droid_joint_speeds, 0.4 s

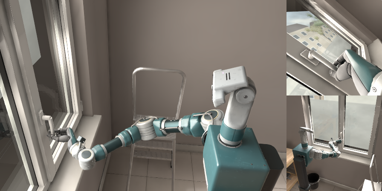R joints 60 25 -71 70 145 80 5, 782 -198 1227, 100 0 8, -1 -100 8, 0, tips 15 34 124, 17 54 126, 6 44 74, -10 40 66, -21 39 60. Torso joints 876. Camera 320 670 2041, 4 -84 -55, -100 -8 4

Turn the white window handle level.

[0.00, 0.00, 0.00, 0.03, 0.00, 0.02, -0.01, 1.00, 0.008, 0.069, -0.036, 0.012, -0.062, -0.037, 0.000, 0.000, -0.013, 0.000, 0.000, -0.011, 0.001, 0.001, -0.009, 0.000]
